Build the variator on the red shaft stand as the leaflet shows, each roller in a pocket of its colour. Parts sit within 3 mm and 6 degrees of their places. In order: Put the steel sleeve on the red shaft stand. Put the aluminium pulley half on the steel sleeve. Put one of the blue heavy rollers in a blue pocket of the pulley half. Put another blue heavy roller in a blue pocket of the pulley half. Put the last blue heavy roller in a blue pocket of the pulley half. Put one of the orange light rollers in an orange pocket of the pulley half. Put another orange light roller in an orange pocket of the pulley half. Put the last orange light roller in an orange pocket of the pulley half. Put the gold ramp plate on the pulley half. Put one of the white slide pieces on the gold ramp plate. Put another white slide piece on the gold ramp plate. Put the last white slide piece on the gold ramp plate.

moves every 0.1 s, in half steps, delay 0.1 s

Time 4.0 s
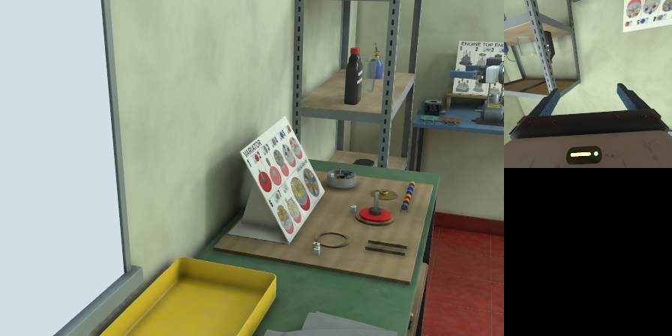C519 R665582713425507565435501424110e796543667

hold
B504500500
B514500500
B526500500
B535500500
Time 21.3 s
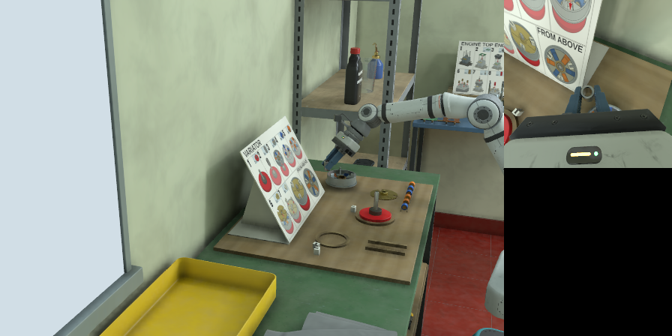C519 R572672737435575488482500598023e693609703

R563482415501526498500
R560484413501526498500
R553484413500526500500
R547484414501524503500
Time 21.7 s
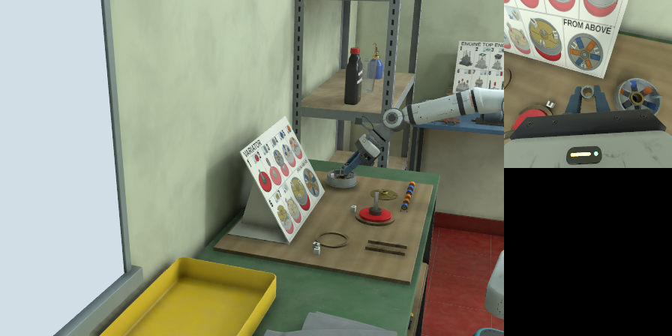C519 R585668718434576502502499600023e711601690

R540486419501522503500
R534486424501522503500
R529490428499520502500
R528490430498518503500
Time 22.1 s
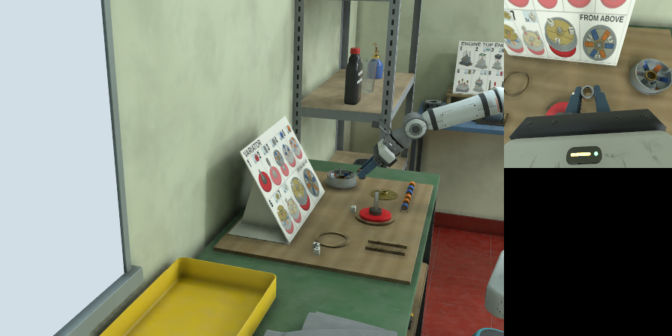C519 R593665700434574514518498598023e722598684

R527492432500518504500
R527494434500518504500
R525504442500514504500
R519512455501508503500
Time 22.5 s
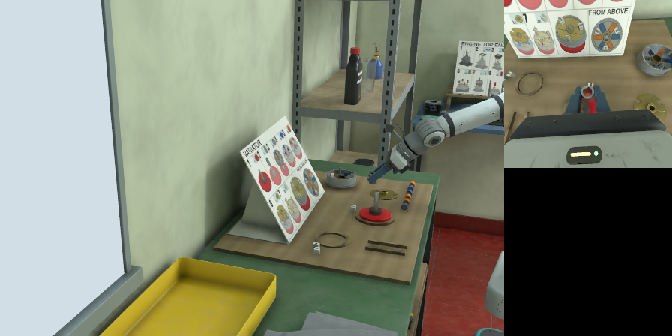C519 R599664686434571522530499595023e728598682

R510512473
R503506492
R500502500
hold
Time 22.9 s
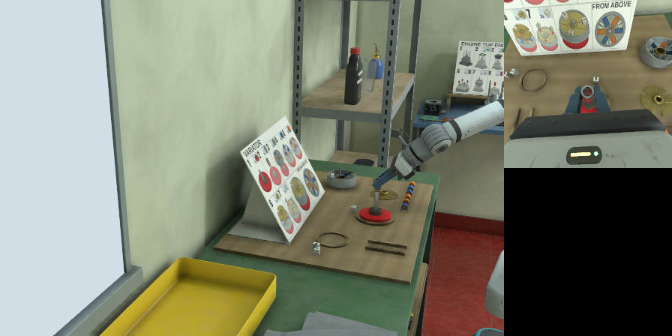C519 R600666683434571523532498595023e728598682

R500500500
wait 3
R500506500499500502500
R501516498
R501530498
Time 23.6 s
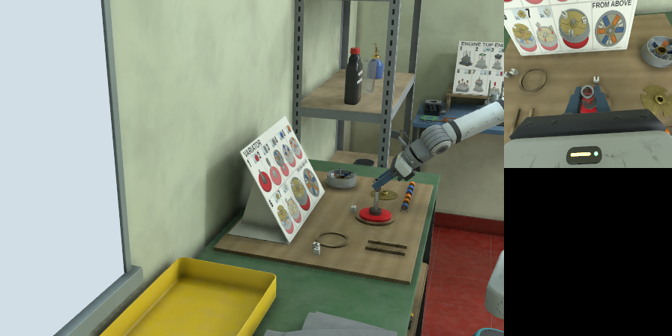C519 R600668683433571523532499595023e728598682

R500540500
R500546500
R500544500
R500540500
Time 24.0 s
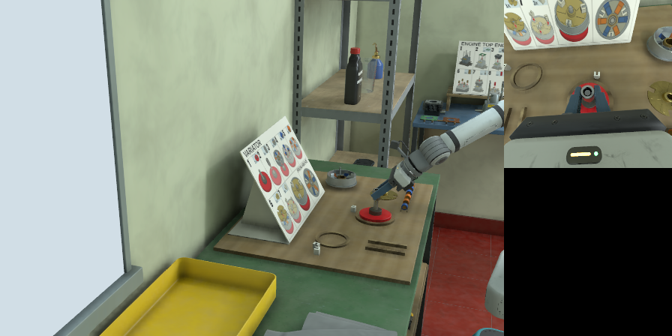C519 R600677683433571523532499595023e724598682

R500536500
R500526500
R500512500
R503504499
